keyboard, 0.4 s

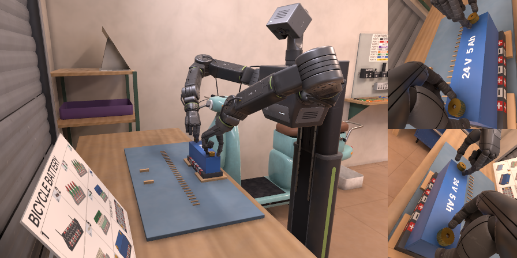R 7 346 1143, -1 100 2, 10 2 -99, 19, tips 12 18 104, 13 62 106, 6 37 62, -8 33 54, -18 33 49. L 66 348 970, 1 100 -1, 84 -2 -54, 18, tips 13 -18 104, 13 -61 105, 5 -36 62, -8 -34 55, -18 -33 50. Base. Camera 461, 0 26 97, 100 1 0

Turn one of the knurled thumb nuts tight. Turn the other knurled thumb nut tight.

R> q46 l1 index 0 -1 0 L> a1 w1 q46
